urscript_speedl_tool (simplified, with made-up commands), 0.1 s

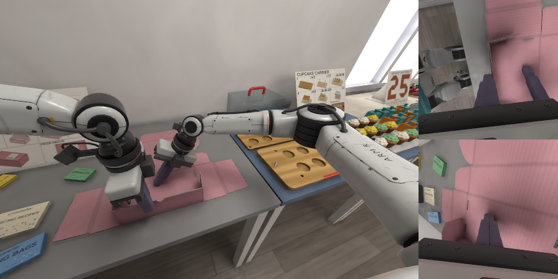R -186 422 312, -56 81 -17, 77 58 25, 0. L -160 358 189, 1 100 -1, -30 1 95, 0. Base. Camera 440, 0 60 80, 100 0 0

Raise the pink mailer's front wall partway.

right: speedl(in_tool([0.000, 0.000, 0.000, 0.00, 0.00, 0.00]), a=5)
right: rq_move(245)
left: speedl(in_tool([-0.004, -0.145, -0.007, 0.00, 0.00, 0.00]), a=5)
left: rq_move(255)
set_base([0.000, 0.000, 0.00])
